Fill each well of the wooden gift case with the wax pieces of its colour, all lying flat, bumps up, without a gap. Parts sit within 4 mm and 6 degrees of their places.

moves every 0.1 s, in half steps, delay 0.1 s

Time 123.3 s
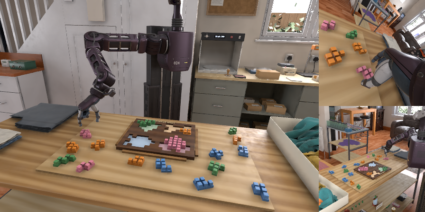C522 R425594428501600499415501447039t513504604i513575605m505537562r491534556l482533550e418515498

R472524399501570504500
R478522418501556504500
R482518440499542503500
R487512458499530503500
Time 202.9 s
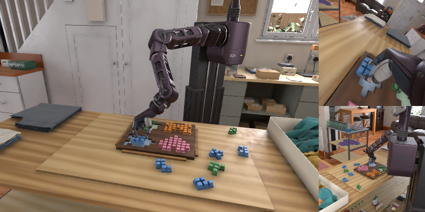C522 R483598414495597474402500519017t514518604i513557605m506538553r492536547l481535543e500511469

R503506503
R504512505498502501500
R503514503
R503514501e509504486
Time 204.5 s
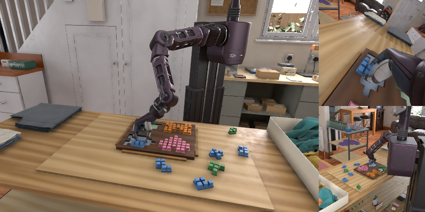C522 R483602414495596473402500519016t514518604i513557605m506538553r492536547l481535543e502512467

R503484501
hold
hold
hold
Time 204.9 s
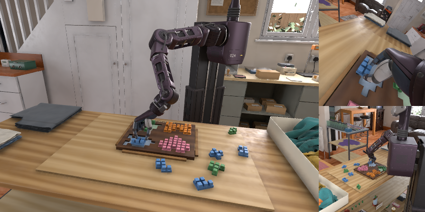C522 R483600414495596474402500519016t514518604i513557605m506538553r492536547l481535543e501511468

Rt499512497
hold
hold
hold
hold
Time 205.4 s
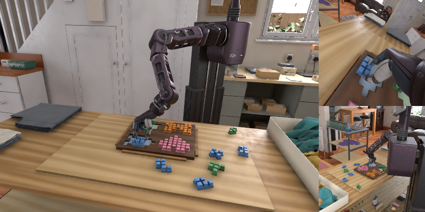C522 R483600414495596473402500519016t513518604i513557605m506538553r492536547l481535543e501511468

hold
R501504504
R501510504
R501512504
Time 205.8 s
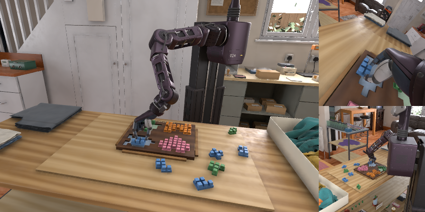C522 R483601414495596473402500520016t513518604i513557605m506538553r492536547l481535543e501511468

R501510502
R501510502t502512497
R503512501
hold
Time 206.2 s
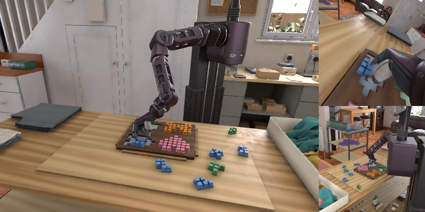C522 R483603414495596474402500519016t513518604i513557605m506538553r492536547l481535543e502512467

R502504499
hold
hold
hold
Rt500506499i500494499
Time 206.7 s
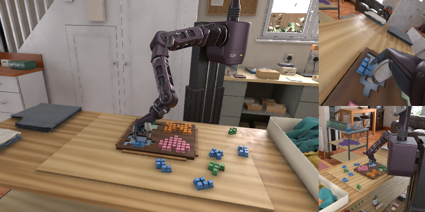C522 R483604414495596473402500519017t513518604i513557605m506538553r492536547l481535543e503513466

Rt501500500i500499500
Rt500498500i500502500
R503496501t500496500i500504500
R503490501t500490500i500512500m500499502r500500501l500500501
R503480501t500486500i500517500m500500505r500498505l501498504
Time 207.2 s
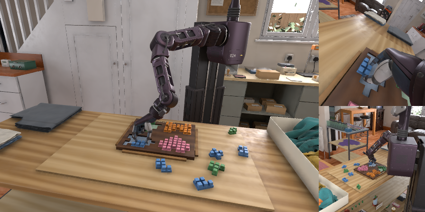C522 R483604414495596474402500519021t513515604i513560605m506538553r492536547l481535543e503513466

R501468502t499490500i500513500m500500505r500499504l500499503
R502460499500498500500m499500505r500498506l501498504
R505468491502482495500t500499500i500501500m499499504l500500503
R511478478504462488500m500499504r500499504
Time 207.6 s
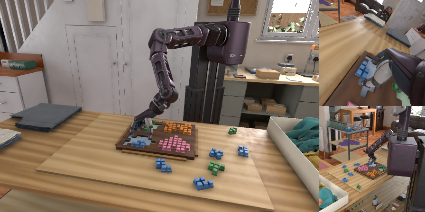C522 R483598414495596474402500518040t512504604i512575605m505537559r492534552l482534547e500510469

R516484466508438482500l500500501
R523484454513422478500m500500502l500499502
R526484447516410481500
R528484441518404486500
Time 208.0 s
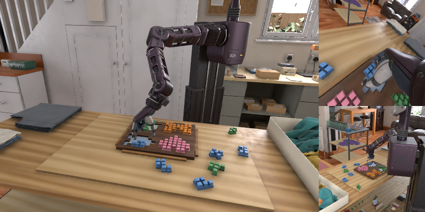C522 R487595407517597483404513477039t513504604i512574605m505537562r492534555l482533549e498508473

R534490439516400498500
R538494438512396508500
R540504439503394518500
R540512443494396522500e532520457
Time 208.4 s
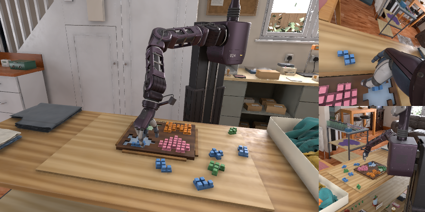C522 R493594396521598507438519424039t513504604i512574605m505537562r492534555l482533550e501509469

R538520450485404523500
R531520458480418521500
R523522471482440514500
R516518481484456508500
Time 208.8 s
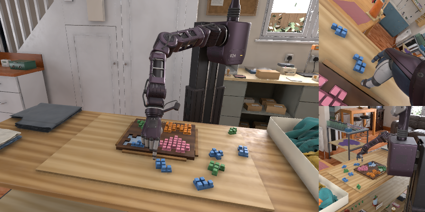C522 R499597386503600505490506401039t513504604i512574605m505537562r492534555l482533550e506514462

R512514491491474504500
R506508500
R505504502
hold
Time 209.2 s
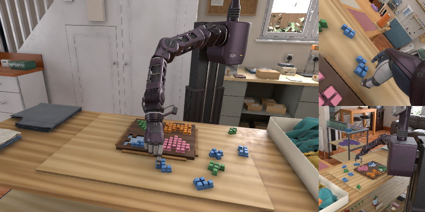C522 R500600384500600500505500400039t513504604i512574605m505537562r492534555l482533550e508519461

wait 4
R503496503
hold
R503496503
hold
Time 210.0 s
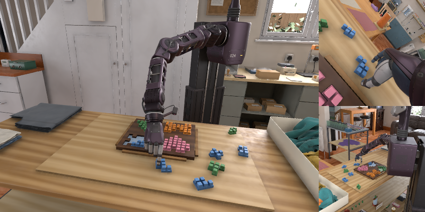C522 R501600384501600500505500400039t513504604i512574605m505537562r492534555l482533550e508519461

hold
R504506500499500503500t499510500i500491500
R504516499t499512500i500489500
R504522499t500512500i500489500
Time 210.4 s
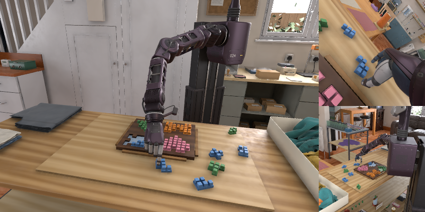C522 R501601384500600500505500400033t512508604i512570606m505537562r492534555l482533550e508519461

R504520500t500510500i500488500
R503514503t500508500i500494500
R503510503t500507500i500494500
Rt501501500i501495499
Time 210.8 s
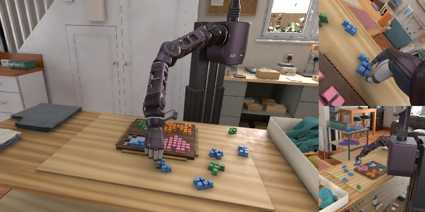C522 R501605384500600500505500400017t512519605i512560606m505537562r492534555l482533550e510523460

Rt501504499i501490498m500500498r500500498l501500498
Rt501509497i502487496m500500497
Rr500500497
Rt501512497i502486496m500500497l501500498
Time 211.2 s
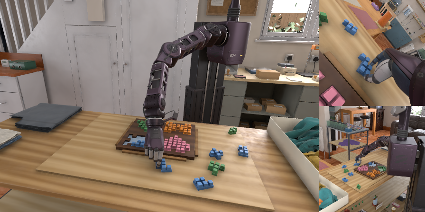C522 R501605383500600500505500400016t513518604i513557605m505537560r492534554l482533548e511524460

R503494503i501488497r500500498
R503486503t501513498m500500497r500500498l500500498
R503472501r500500498l500500498
R503456501
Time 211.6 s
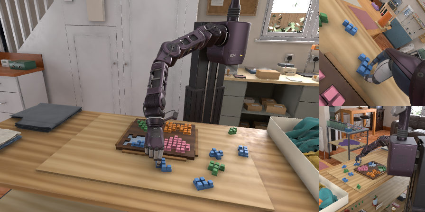C522 R501604384499600500505500400016t513518604i512557605m505537557r492533551l483533546e510523460

R498452507504508499500i502487497m500500498r500500498l500500498
R490460519510524498500
R483472533516544498500
R474476543520560496500m500500498r499501499l500501499
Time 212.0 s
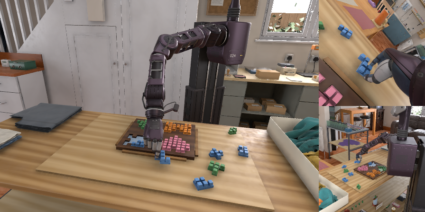C522 R499597386500600504496504400016t513518604i512557605m505537555r492533549l482533544e507516462

R467474547519570494500
R460472557519582493500
R453472566516594492500
R451476571509604494500m500501499r500501499l500501499
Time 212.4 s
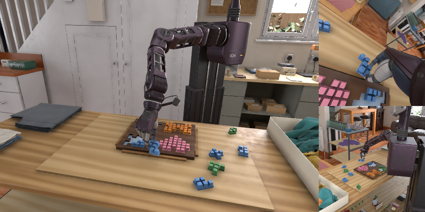C522 R493592395509599515450517415016t513518604i512557605m505537553r491534548l482534544e503510466

R450482574503606501500
R452496575496606510500
R456508573494600517500
R461516565495590521500
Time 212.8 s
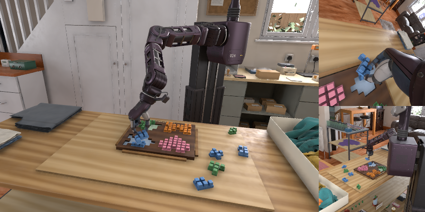C522 R483590409514599506407516467016t513518604i512557605m505538552r492535547l482535543e498507473

R469520553498576522500
R479522539499556520500
R487522527501538514500e516510470
R493522516501522508500
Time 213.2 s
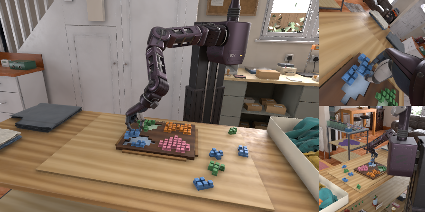C522 R476594418502600499401502512016t513518604i512557605m505538552r492535547l482535543e499508471

R500520504
R501516502
R503510501
hold
